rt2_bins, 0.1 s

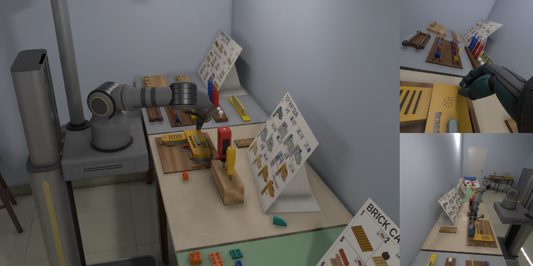R 428 286 62, -24 30 -92, 53 84 14, 2, tips 13 33 104, 20 48 105, 5 46 104. Base. Camera 91 -1343 901, 18 87 -46, 98 -21 -1

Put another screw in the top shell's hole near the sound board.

0 128 128 128 128 128 128 255 128 128 128 128 128 128 128 128 128 128 128 128
